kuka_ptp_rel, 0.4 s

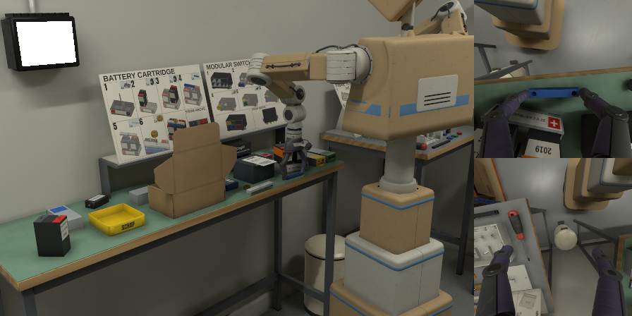R joints -44 136 26 117 -52 16 61, 341 -377 177, 0 0 -100, 0 100 0, 126, tips 0 -74 146, 0 74 147. L joints 88 24 -122 105 -58 -10 88, 330 208 15, 0 0 -100, -15 99 0, 82, tips 0 51 146, 0 -47 147. Torso joints 619. Base. Camera -1066 1302 602, 82 -49 -28, -52 -85 -2

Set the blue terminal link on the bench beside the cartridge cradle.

R: PTP_REL {A1 0.10, A2 -0.09, A3 -0.02, A4 0.18, A5 -0.03, A6 -0.09, A7 0.05}
L: PTP_REL {A1 6.83, A2 2.25, A3 3.68, A4 7.24, A5 -5.42, A6 4.32, A7 4.29}
L: GRIP(100.4)
L: SET_thumb({thumb_x 0.0, thumb_y 7.0, thumb_z 0.1})
L: SET_index({index_x 0.0, index_y -9.5, index_z 0.2})
